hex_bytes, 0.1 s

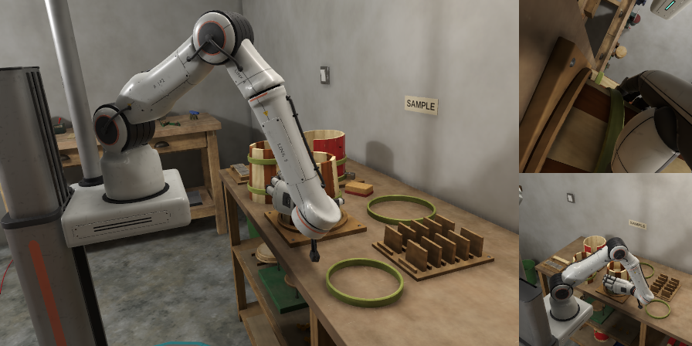R 112 403 1025, 52 22 83, -84 -5 54, 136, tips 16 -27 168, 28 157 170, 6 158 171, -18 158 168, -39 152 143. Base. Camera 494, -2 30 95, 100 8 0

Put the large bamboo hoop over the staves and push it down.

8008008008008008000008137DF7EF8018217E48008217E48008257E3800800800800800800
